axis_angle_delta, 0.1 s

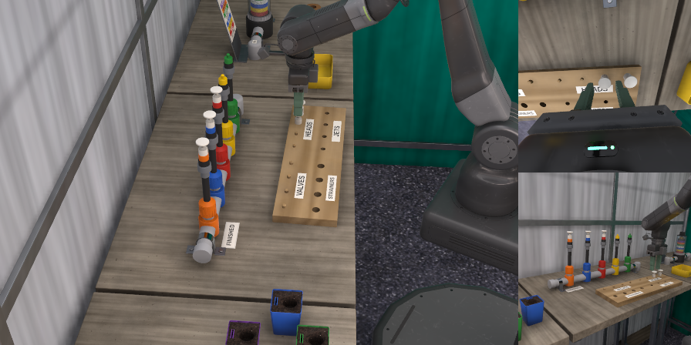R 547 46 72, 0 -1 -100, 45 -89 0, 40. Base. Camera -189 1369 1063, 43 -66 -62, -84 -53 -1

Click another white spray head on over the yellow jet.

position: 0.0 0.0 -0.3; rotation: 0.59 -0.78 -0.19 0.1
base: 0.0 0.0 0.0
